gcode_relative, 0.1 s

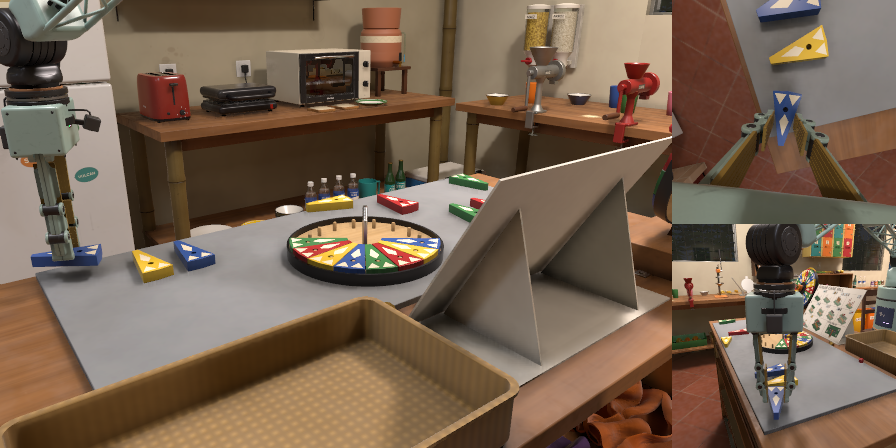R 1013 452 77, 1 0 -100, -92 38 -1, 39. Base. Camera 6 592 431, 76 -55 -34, -59 -81 -1

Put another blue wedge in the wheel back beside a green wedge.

G91 G1 X-6.1 Y-15.2 Z9.4 A0.1 B0.0 C5.7 S27.7
